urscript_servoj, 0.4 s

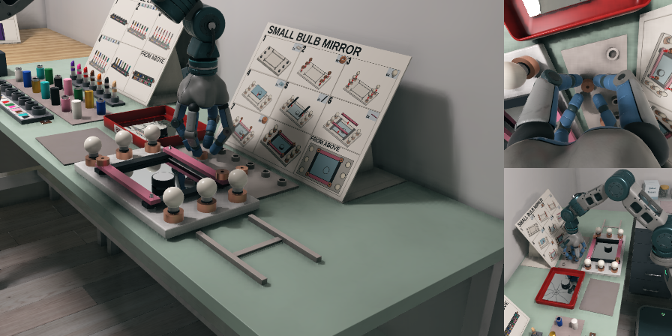R joints -32 46 44 88 0 48 44, 631 -14 35, 0 0 -100, 53 -85 0, 34, tips 0 -27 158, 26 0 158, 0 26 158, -26 0 158. Torso joints 587. Camera -69 -1047 501, 58 72 -38, 79 -62 4
servoj([-0.5671, 0.8000, 0.7659, 1.5428, 0.0037, 0.8342, 0.7721])
rq_move(201)
set_thumb([0.000, -0.027, 0.158])
set_index([0.026, 0.000, 0.158])
set_middle([0.000, 0.026, 0.158])
set_ring([-0.026, 0.000, 0.158])
set_torso([0.587])

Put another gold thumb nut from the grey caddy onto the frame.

servoj([-0.5635, 0.7954, 0.8001, 1.5417, 0.0034, 0.7995, 0.7738])
rq_move(199)
set_middle([0.000, 0.027, 0.158])
